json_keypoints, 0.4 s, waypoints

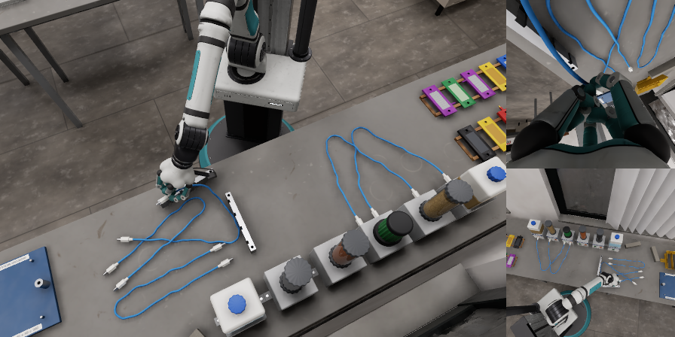R 612 -119 127, 39 -31 -87, 67 -54 50, 22, tips 0 24 108, 10 -2 143, -15 -18 79, 4 -8 126, -9 -2 144. Base. Camera 930 208 1097, -42 -9 -90, -21 98 0
{"arm": {"points": [565.5, -81.1, 230.7, 598.3, -107.2, 116.3, 626.6, -130.1, 137.4], "thumb": [0.0, 24.4, 107.5], "index": [10.1, -2.3, 143.4], "middle": [-15.4, -18.5, 79.3], "ring": [4.3, -7.6, 125.5], "little": [-9.1, -1.6, 143.6]}, "base": [0.0, 0.0, 0.000]}

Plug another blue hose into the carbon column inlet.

{"arm": {"points": [542.4, -59.0, 248.8, 578.4, -73.7, 132.6, 618.4, -89.7, 157.6], "thumb": [0.0, 27.9, 99.8], "index": [-2.2, -1.4, 136.0], "middle": [-12.8, -16.7, 93.2], "ring": [11.7, -16.1, 110.2], "little": [5.0, -0.8, 134.3]}, "base": [0.0, -0.1, 0.000]}
